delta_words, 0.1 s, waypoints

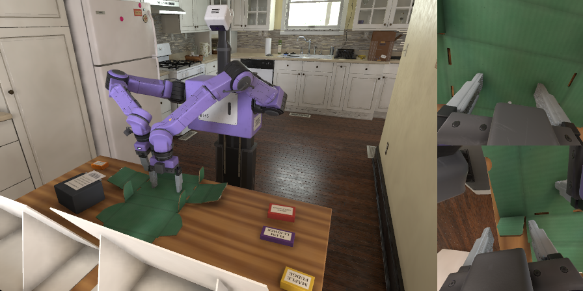R -284 528 1017, 7 98 20, -29 21 -93, 65. L -205 568 897, 0 100 -1, -96 0 29, 94. Base. Camera 582, -1 41 91, 100 1 0

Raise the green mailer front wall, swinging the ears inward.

R left 2 down 20 tipaway 1 L right 1 down 16 tipright 1 open 1 B500500500
